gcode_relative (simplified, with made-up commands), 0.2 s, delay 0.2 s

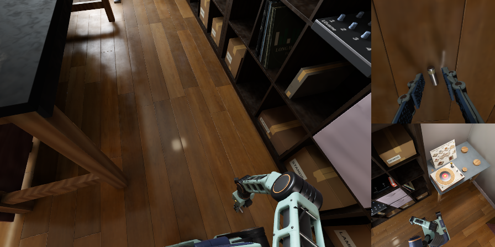R 253 299 34, 10 -24 -97, 92 39 0, 40. Base. Head 84 58. Camera -73 204 1139, 5 53 -85, 99 -10 0

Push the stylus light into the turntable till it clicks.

G91 G1 X0.5 Y0.8 Z-0.9
